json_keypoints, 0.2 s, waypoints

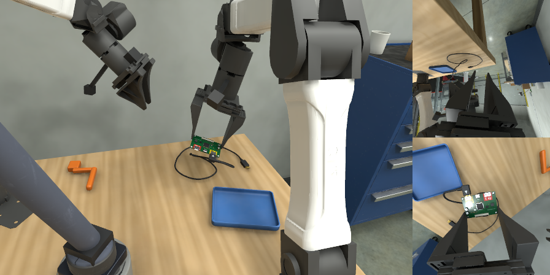R 306 -63 103, -16 21 -96, -21 95 24, 64. L 385 139 111, 20 -67 -71, 97 6 22, 24. Camera -188 -212 421, 81 25 -52, 33 -94 6
{"right": {"points": [325.3, -87.5, 218.7, 314.6, -102.4, 92.9, 296.7, -22.9, 113.0]}, "left": {"points": [361.0, 219.4, 197.1, 406.7, 140.3, 116.2, 364.1, 137.6, 106.6]}}

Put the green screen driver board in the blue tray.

{"right": {"points": [292.4, -88.1, 214.1, 299.6, -105.8, 89.9, 254.2, -48.2, 101.3]}, "left": {"points": [357.6, 221.6, 195.5, 402.4, 144.5, 112.3, 359.6, 140.8, 104.2]}}
